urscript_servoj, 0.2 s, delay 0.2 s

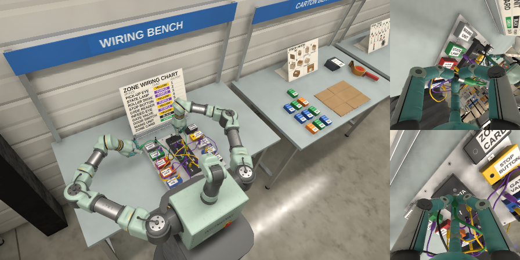R joints 89 32 -88 80 -127 111 -3, 579 -197 108, 0 0 -100, -96 -27 0, 8, tips 0 -12 146, 10 6 146, -11 6 146. L joints 87 41 -88 91 -84 71 -7, 542 87 150, 0 -64 -77, 87 -38 32, 12, tips 0 16 131, 9 -5 131, -13 -7 131. Torso joints 374. Base. Camera -242 334 1332, 49 -40 -77, -54 -84 9
servoj([1.5536, 0.5591, -1.5412, 1.4003, -2.2162, 1.9290, -0.0571]) # right
rq_move(240) # right
set_thumb([0.000, -0.012, 0.146]) # right
set_index([0.010, 0.006, 0.146]) # right
set_middle([-0.011, 0.006, 0.146]) # right
servoj([1.5231, 0.7148, -1.5385, 1.5951, -1.4608, 1.2358, -0.1186]) # left
rq_move(234) # left
set_thumb([0.000, 0.016, 0.131]) # left
set_index([0.009, -0.005, 0.131]) # left
set_middle([-0.013, -0.007, 0.131]) # left
set_torso([0.374])
set_base([0.000, 0.000, 0.0000])

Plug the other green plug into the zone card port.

servoj([1.5524, 0.5548, -1.5408, 1.3984, -2.2171, 1.9279, -0.0548]) # right
rq_move(255) # right
set_thumb([0.000, 0.002, 0.138]) # right
set_index([-0.007, -0.004, 0.135]) # right
set_middle([0.007, -0.005, 0.134]) # right
servoj([1.5223, 0.7150, -1.5387, 1.5896, -1.4591, 1.2385, -0.1256]) # left
rq_move(255) # left
set_thumb([0.000, 0.005, 0.123]) # left
set_index([0.005, -0.002, 0.128]) # left
set_middle([-0.001, 0.005, 0.119]) # left
